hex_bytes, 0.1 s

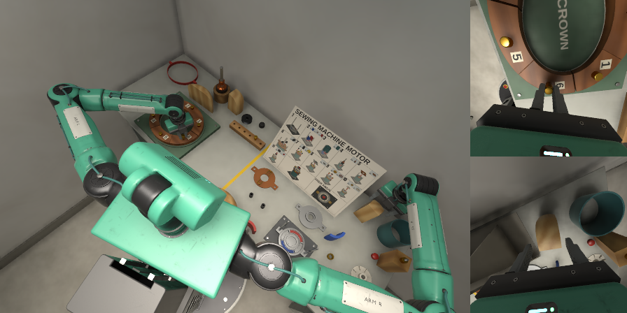R 604 872 264, 0 100 0, 54 0 -84, 69. L -207 939 611, 1 100 -2, 89 0 46, 16. Base. Camera 1015, 4 88 47, 100 -4 0

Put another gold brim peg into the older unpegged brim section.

8008008008008008005F080280081A800800800FFF800800800
